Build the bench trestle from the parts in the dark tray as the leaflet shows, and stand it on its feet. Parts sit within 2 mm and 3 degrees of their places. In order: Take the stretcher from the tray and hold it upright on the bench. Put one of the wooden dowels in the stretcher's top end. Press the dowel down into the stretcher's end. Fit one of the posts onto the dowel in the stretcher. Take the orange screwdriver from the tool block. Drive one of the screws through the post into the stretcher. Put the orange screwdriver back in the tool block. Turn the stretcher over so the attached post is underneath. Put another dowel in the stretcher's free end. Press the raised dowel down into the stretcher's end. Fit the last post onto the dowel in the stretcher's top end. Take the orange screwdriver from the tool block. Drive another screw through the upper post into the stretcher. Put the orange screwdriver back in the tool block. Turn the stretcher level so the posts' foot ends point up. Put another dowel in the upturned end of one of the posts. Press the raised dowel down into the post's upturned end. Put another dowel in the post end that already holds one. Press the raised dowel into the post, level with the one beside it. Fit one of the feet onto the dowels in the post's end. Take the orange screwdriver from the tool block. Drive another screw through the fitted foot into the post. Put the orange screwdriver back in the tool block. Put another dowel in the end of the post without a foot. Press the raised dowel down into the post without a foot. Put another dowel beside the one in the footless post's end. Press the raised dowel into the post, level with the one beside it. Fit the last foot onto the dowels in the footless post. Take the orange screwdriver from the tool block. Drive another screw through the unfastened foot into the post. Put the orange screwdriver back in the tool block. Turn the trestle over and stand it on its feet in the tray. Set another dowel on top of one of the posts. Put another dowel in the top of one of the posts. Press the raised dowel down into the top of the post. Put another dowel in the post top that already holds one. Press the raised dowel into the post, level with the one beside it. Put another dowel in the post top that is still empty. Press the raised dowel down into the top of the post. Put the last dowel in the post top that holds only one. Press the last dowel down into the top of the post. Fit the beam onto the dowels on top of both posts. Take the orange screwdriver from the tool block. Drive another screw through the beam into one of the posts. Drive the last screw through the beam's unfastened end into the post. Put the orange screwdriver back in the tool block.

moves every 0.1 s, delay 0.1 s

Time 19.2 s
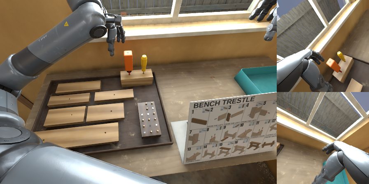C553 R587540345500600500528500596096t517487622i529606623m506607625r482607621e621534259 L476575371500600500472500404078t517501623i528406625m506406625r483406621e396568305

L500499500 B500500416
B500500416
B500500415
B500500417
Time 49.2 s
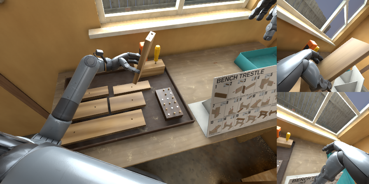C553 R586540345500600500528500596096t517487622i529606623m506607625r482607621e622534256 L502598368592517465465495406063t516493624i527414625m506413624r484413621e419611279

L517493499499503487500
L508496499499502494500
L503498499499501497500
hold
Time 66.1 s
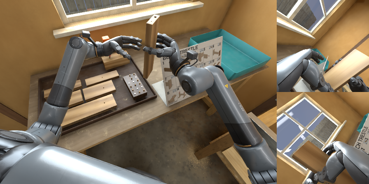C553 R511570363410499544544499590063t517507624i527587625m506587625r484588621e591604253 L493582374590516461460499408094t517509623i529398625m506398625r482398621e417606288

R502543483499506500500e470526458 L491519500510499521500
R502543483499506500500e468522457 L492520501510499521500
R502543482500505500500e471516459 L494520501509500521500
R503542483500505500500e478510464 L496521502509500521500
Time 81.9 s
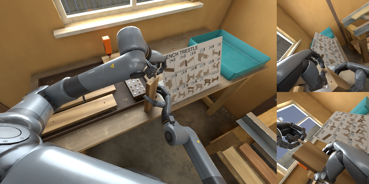C553 R514620345422498562562499578063t517507624i527587625m506587624r484587621e573618218 L516596350502600503427503431001t517467607i525444609m506455563r486458557e419588312

Ri499472496r499493500 Li501493500m500501507r500501505
Ri499472496r499493500 Lt500502500m500502507r500502506
Ri499472496r499493500 Li500497500m500501507r500501506
Ri499472496r499493500 L500498501m500500505r500501505
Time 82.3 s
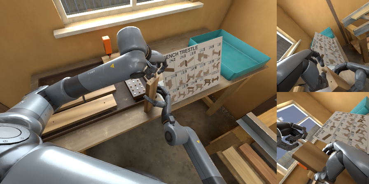C553 R514620345422498562562499578063t517507624i527587625m506587624r484587621e573618218 L516596350502600503427503431008t518472607i525437609m506457570r487459562e419588312

Ri499472496r499493500 L500493501m500499504
Ri499472496r499493500 L499489500r500500502
Ri499472496r499493500 L494491497
Ri499472496r499493500 L489496495
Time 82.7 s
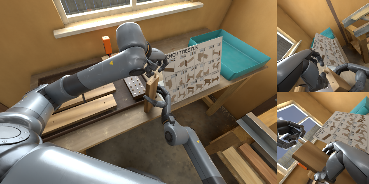C553 R514620345422498562562499578063t517507624i527587625m506587624r484587621e573618218 L516593350502600503427504431009t517471607i526436609m506456574r487460566e419587313

Ri499472496r499493500 L489500496
Ri499472496r499493500 L492501497
Ri499472496r499493500 L497503499
Ri499472496r499493500 L500504500
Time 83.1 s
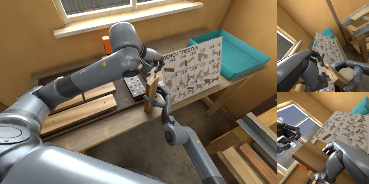C553 R515620345422498562562499578063t517507624i527587625m506587624r484587621e573618218 L512593348503600503427504431009t517471607i526436608m506456574r487460566e416587310

Ri499472496r499493500 L500508501
Ri499472496r499493500 L500511501i500500501
Ri499472496r499493500 L499513501500500501500
Ri499472496r499493500 L499515500i500499503
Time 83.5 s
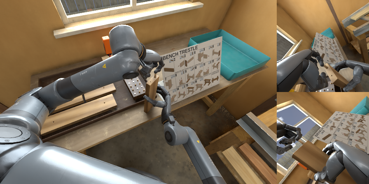C553 R514621346422498562562499578063t517507624i527587625m506587624r484588621e573618218 L512594348503600504427505431008t517471607i525437607m506456574r487460566e415588310

Ri499472496r499493500 L499517500
Ri499472496r499493500 L498520500i500498504
Ri499472496r499493500 L498522501i500497505
Ri499472496r499493500 L498523501i500497506
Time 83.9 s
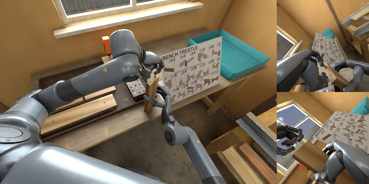C553 R514621346422498562562499578063t517507624i527587625m506587624r484588621e573618218 L512596349505600505428507431008t517471607i525438605m506456574r487460566e414589309

Ri499472496r499493500 Li500496508
Ri499472496r499493500 L497520500i500495509
Ri499472496r499493500 Li500494509
Ri499472496r499493500 Li500493509
Ri499472496r499493500 Li500492510
Ri499472496r499493500
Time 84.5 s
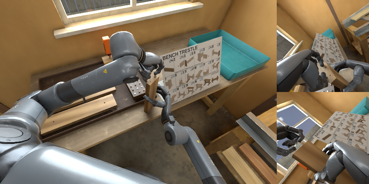C553 R514621346422498562562499578063t517508624i527587625m506587624r484588621e573618219 L513597349506600506428508432007t517471607i525438606m506456574r487460566e414589308

Ri499472496r499493500 L497518500
Ri499472496r499493500 L497509500i501491509
Ri499472496r499493500 L498499501
Ri499472496r499493500 L499491502
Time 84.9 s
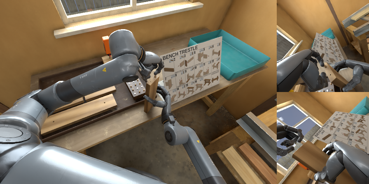C553 R515620346422498562562499578063t517508624i527587625m506587624r484588621e573618219 L512595348504600504427506431008t517471607i525436610m506456574r487460566e414589309

Ri499472496r499493500 L500485502
Ri499472496m500483498r499493500 L501480501i500501498
Ri499472496r499493499 L501479500i500505494
Ri499472496r499493499 L500487500i500505494
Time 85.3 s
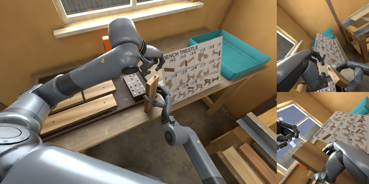C553 R514620345422498562562499578063t517507624i527587625m506587625r484588621e573618218 L512588348502600503427504431011t517471607i526431614m506456574r487460566e416586312

Ri499472496r499493500 Li500503497
Ri499472496r499492500
Ri499472496r499492500
Ri499472496r499492500
Ri499472496r499492500 Lt500504505i500495507m500500506r500500502
Ri499472496r499492500 Lt499516513i501481515m500496523r500502515
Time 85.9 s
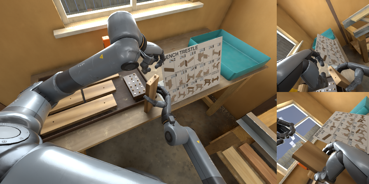C553 R514620345422498562562499578063t517507624i527587625m506587625r484587621e573618218 L512586348502600503427504431009t517471607i526436609m506456574r487460566e417585313

Ri499472496r499493500 Lt499529515i503467514m500473542r500490540
Ri499472496r499493500 Lt500534509i503467506m500450541r497450551
Ri499472496r499493500 Lt501525502i502481500m500443525r495434536
Ri499472496r499493500 Li501492498m500468508r495447512
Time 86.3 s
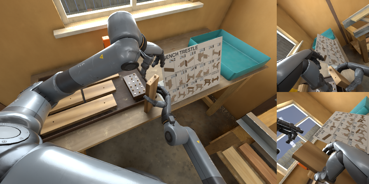C553 R514620345422498562562499578063t517507624i527587625m506587625r484588621e573618218 L512586348502600503427504431065t516499623i528402625m506432617r487448609e417585313

Ri499472496r499493500 Lt500506499m500482500r498479499
Ri499472496r499493500 Lr499492499
Ri499472496r499493500
Ri499472496r499493500 L498502503t500497501i500503501m500503499r500501500
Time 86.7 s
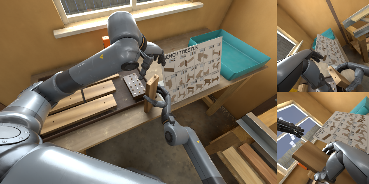C553 R514620345422498562562499578063t517507624i527587625m506587625r484588621e573618218 L512586348502600503427504431096t517513622i529394624m506394625r482395621e417585313

Ri499472496r499493500 L487507511t500492502i499506502m500504500
Ri499472496r499493500 L473513520t500496501i500503501
Ri499472496r499493500 L462518528500499499500
Ri499472496r499493500 L455522533501498499500
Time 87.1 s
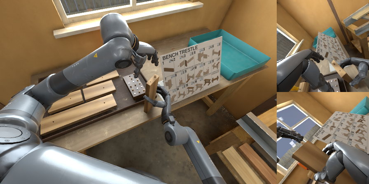C553 R514620345422498562562499578063t517507624i527587625m506587625r484588621e572618218 L506589352502600503427504431093t517507623i529399625m506397625r482397621e412585310

Ri499472496r499493500 L454524534503494499500t500501500
Ri499472496r499493500 L455525533505490499500
Ri499472496r499493500 L456526531508484499500
Ri499472496r499493500 L456528531511479498500
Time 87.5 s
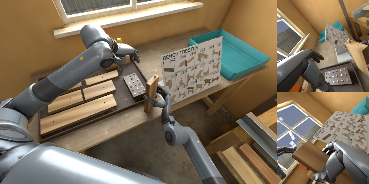C553 R515620345422498562562499578063t517507624i527587625m506587625r484588621e573618218 L484600368504600509436509424095t517509623i529398625m506397625r482397621e401587298

Ri499472496r499493500 L457529530514475498500
Ri499472496r499493500 L457531529515472498500
Ri499472496m500483497r499493500 L459532529516471497500
Ri499472496r499493500 L460533529516471497500
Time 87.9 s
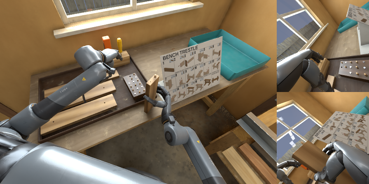C553 R515620345422498562562499578063t517507624i527587625m506587625r484588621e573618218 L465612381500596529469528409094t517509623i529398625m506397625r482397621e399595283

Ri499472496r499493500 L461535528516471497500
Ri499472496r499493500 L462536528515472497500
Ri499472496r499493500 L463537528515472497500
Ri499472496r499493500 L467536527515474498500e539520500
